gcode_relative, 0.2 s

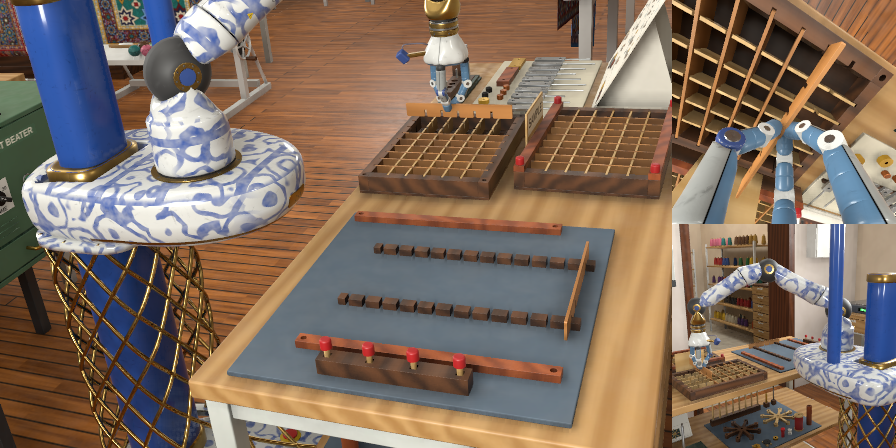R 372 499 96, 1 0 -100, 3 100 0, 0, tips 0 -11 147, 5 4 146, -6 4 146. Base. Camera 871 -1140 671, -39 81 -44, 92 38 -12

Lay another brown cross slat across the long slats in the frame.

G91 G1 X-3.4 Y7.9 Z-14.3 A-0.2 B0.4 C1.1 S7.5
